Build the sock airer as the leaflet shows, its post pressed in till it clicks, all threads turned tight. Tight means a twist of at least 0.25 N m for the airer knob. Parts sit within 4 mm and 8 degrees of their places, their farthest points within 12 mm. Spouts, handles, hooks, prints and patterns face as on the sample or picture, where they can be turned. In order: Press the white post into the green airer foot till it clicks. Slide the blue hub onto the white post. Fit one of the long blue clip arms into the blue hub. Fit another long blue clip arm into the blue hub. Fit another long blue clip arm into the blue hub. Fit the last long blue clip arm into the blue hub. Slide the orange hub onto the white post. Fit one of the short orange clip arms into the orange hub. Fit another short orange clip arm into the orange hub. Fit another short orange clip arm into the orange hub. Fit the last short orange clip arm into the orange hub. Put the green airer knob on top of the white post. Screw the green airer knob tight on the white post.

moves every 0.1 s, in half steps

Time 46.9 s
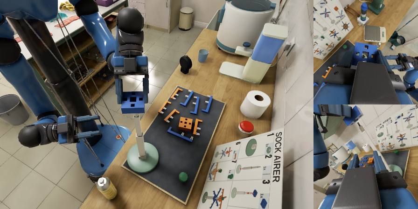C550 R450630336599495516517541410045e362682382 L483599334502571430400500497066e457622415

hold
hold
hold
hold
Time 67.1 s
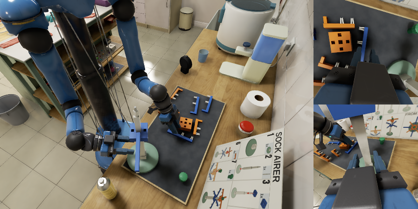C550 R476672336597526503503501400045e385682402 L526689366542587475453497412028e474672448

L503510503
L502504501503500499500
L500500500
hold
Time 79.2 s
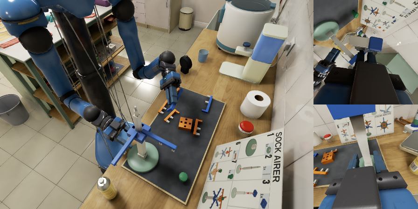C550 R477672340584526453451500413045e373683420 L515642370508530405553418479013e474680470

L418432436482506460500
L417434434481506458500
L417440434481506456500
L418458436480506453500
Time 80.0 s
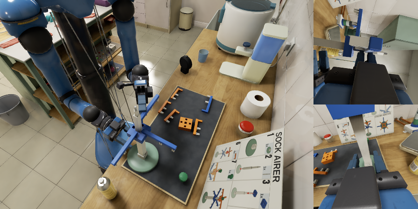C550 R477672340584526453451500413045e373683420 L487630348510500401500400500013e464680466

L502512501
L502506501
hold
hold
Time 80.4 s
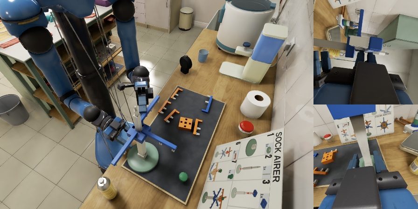C550 R477672340584526453451500413045e373683420 L488631348510500400499400500013e464681467

hold
hold
hold
L502502501504500501500
L504504499508500503500
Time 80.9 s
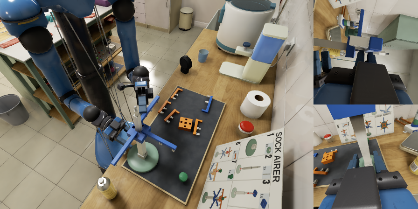C550 R477672340584526453451500413045e373683420 L488632348510501400500400499013e464680466

L503508499506500502500
L500512500
L500516500
L499518502498500499500
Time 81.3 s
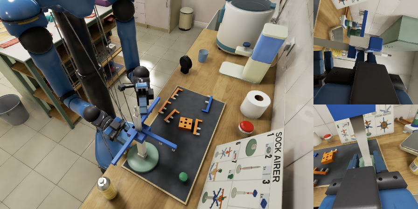C550 R477672340584526453451500413045e373683420 L488634348510503401501400497013e464681467

L501524503498500499500
L500528500498500499500
L500530500500500500500
L500530500
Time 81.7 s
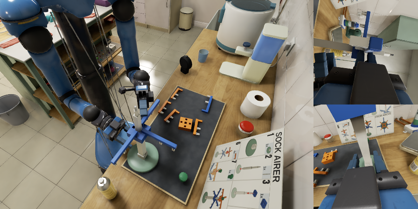C550 R477672341584526453451500413045e373683420 L488637348510499401500400501013e463681471

L500522500
hold
hold
L500512500504502499500
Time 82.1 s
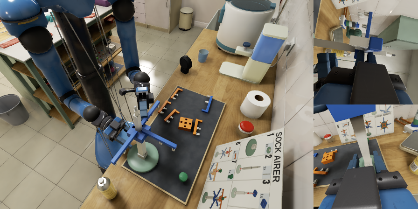C550 R477672340584526453451500413045e373683420 L488639348510499400500400501013e463682472

L500516500
hold
hold
L500516500509500499500
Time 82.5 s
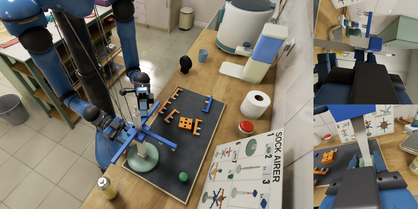C550 R477672341584526453451500413045e373683420 L488639348509498400500400502013e463682472

hold
hold
L500506500506500500500
L500498500506500500515
L500496500
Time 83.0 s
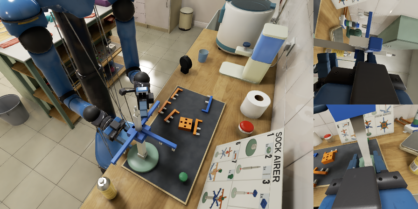C550 R477672340584526453451500413045e373683420 L488639348510499400500400501013e463682472

hold
L500498500500500500500
hold
hold
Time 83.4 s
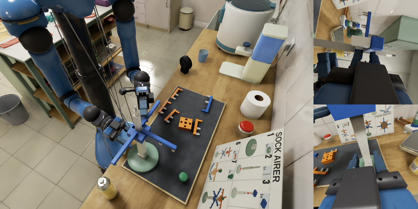C550 R477672340584526453451500413045e373683420 L488639348510500400500400500028e463682471

L499500504
L498500518
L498500537
L497502554502504494500
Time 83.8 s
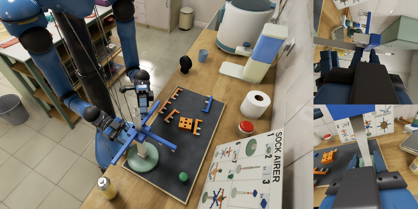C550 R477672340584526453451500413045e373683420 L488639352510500400500400500028e462682475

L498504563504510487500
L507514568508514477500
L518526572510518470500
L534532568510522465500
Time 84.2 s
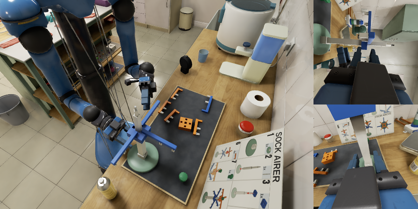C550 R477672341584526453451500413045e373683420 L490642368500505400484401495028e459683485

L550536563510524463500
L569540559512526460500
L585540556510526457500
L596540554510526457500
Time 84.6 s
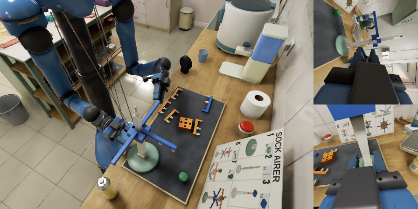C550 R477672340584526453451500413045e373683420 L501649380486514402457410494028e462683484

L599542550512526458500
L602540547512526458500
L602538547510526459500
L602538547510524459500
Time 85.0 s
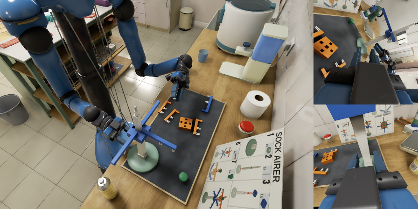C550 R477672340584526453451500413045e373683420 L526659392472529409427431501028e479680477

L605538546512524460500
L603540545512524460500
L603540545512526460500
L603542545512526460500
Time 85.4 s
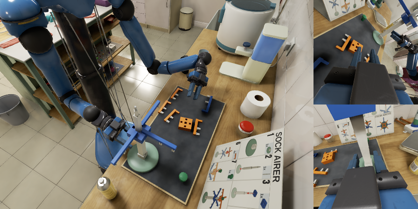C550 R477672340584526453451500413045e373683420 L546667401466543416412453511028e499672474

L601544545510526457500
L596552541511526455500
L587558536511526455500
L566562524511524461500
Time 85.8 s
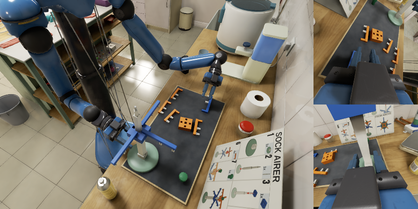C550 R477672340584526453451500413045e373683420 L570679412467562428406485531028e514662473

L545560511508520469500
L523544501506512477500
L507526498504506487500
L501512498
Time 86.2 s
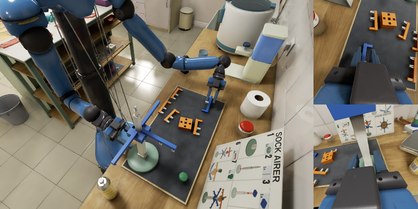C550 R477672340584526453451500413045e373683420 L577689413471570435409499541028e517659472

hold
hold
hold
L499514496
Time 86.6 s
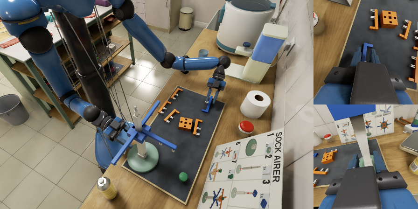C550 R477672340584526453451500413045e373683420 L577690413471570435409500540028e517659471

L496528492501498498500
L496532492
L496530492
L497526495
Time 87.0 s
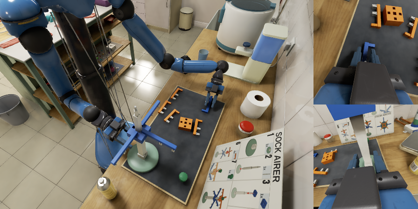C550 R477672340584526453451500413045e373683420 L576697411472571435408500540028e516660471

L497520497500500500472
L499512497
hold
L500500500
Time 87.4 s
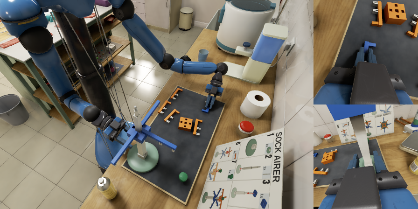C550 R477672340584526453451500413045e373683420 L576700411472571435408500540013e515661471

hold
hold
L500482500
L501462498501500498500
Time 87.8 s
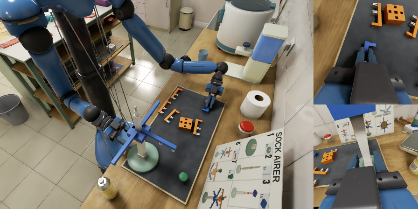C550 R477672340584526453451500413045e373683420 L576697411472571435408500540013e515661471

L504448495501496492500
L508440488502490482500
L517432476506482470500
L523426463506476462500
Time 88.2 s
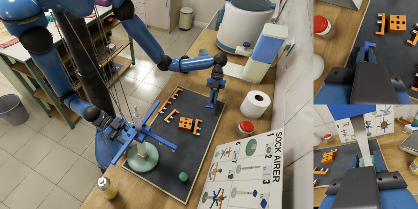C550 R477672340584526453451500413045e373683420 L579683407492576436406516530013e512663469

L527420458506474458500
L527422458505474455500
L527426463506474458500
L524432468504476463500
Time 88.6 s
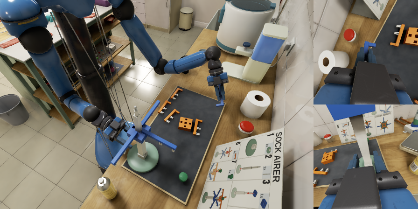C550 R477672340584526453451500413045e373683420 L585666398529575441412545513013e507665464

L517448476503484472500
L510468484502490482500
L506484494501494492500
hold
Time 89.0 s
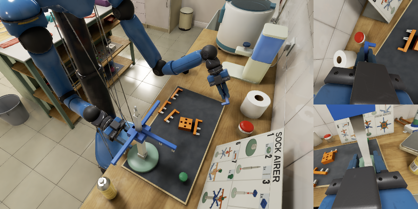C550 R477672340584526453451500413045e373683420 L587660395542572445417555508013e506664460

hold
hold
hold
hold
B498497500
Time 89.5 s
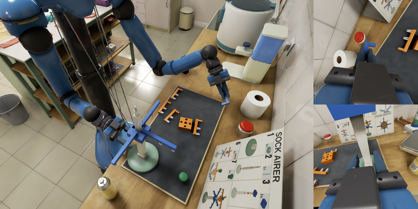C550 R477672340584526453451500413045e373683420 L587660395542572445417555508013e506664460

B493491500
B488484500
B484478501
B480472501
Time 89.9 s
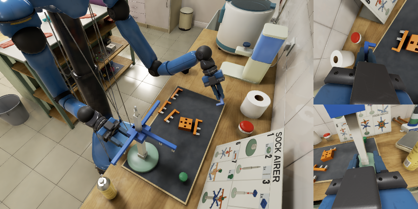C550 R468672340584526453451500413045e365683419 L578661394542572445416554508013e498664459

L490494499501500498500 B477468500
B474464500
L498498499 B472462500
B471460501
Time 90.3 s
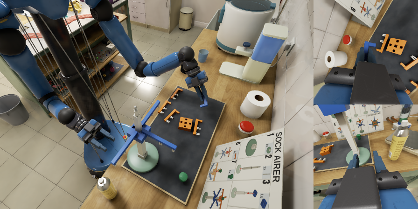C550 R447672337584526453451500413045e345683417 L557660392542572445417555508013e478664457

B471460501
B470459500
B471460500
B473463500
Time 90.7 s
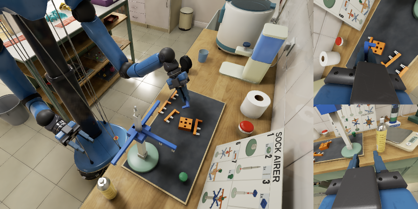C550 R425672335584526453451500413045e323683414 L534660390542572445417555508013e456664454

B475467501
B478470500
B482475500
B486481500
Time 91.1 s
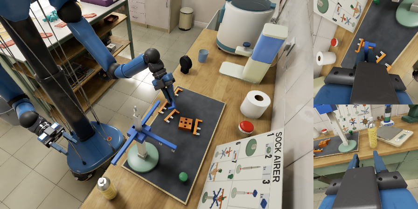C550 R409672333584526453452500413045e306683412 L519660388542572445417555508013e439664453

B491487501
B496493500
hold
hold
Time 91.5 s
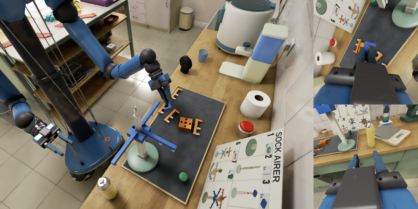C550 R406672332584526453452500413045e302683412 L515660387542572445417555508013e435664452

hold
hold
hold
hold
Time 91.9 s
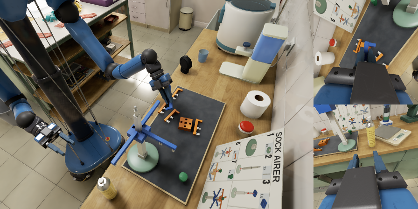C550 R407672333584526453452500413045e302683412 L516660388542572445417555508013e435664452

hold
hold
hold
L487496494502494494500
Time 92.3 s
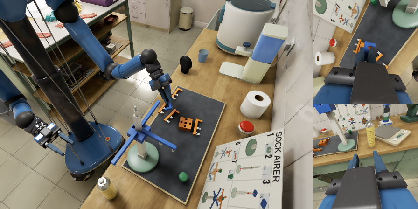C550 R407672333584526453452500413045e302683412 L516660387543572445417555507013e435664452

L470490483506488487500
L447482469511480479500
L429474461514474471500
L419470458513472467500
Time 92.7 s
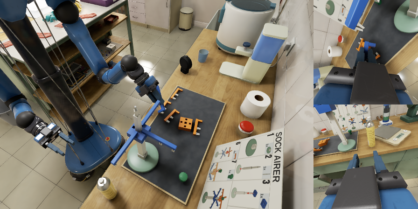C550 R407672333584526453451500413045e302683412 L503656381563566460428569500013e424668447

L419464458514470465500
L421456459514470465500
L426446458514470465500
L434434452513468462500
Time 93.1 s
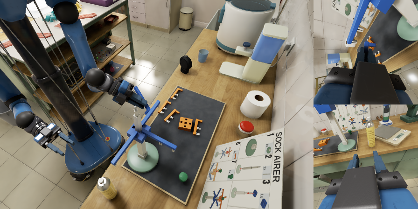C550 R407672333584526453451500413045e302683412 L486645371586548483450586493013e410669437

L439424443513468462500
L444422435513468462500
L450426430515468463500
L463446428514472465500
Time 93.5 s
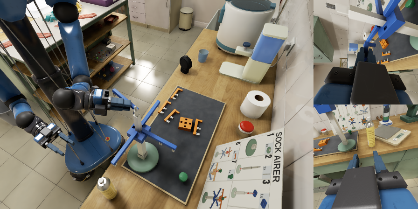C550 R407672333584526453451500413045e302683412 L475630358597525507475597493013e402659419

L478468429513476468500
L491492438511480474500
L500508451507484479500
L504520470504490487500
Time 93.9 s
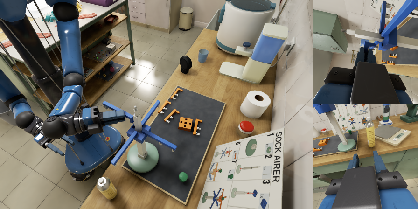C550 R407672332584526453451500413045e302683412 L472628343597502525498600499013e401644406

L503524486504494493500
L501518496
L500510500
L501504503
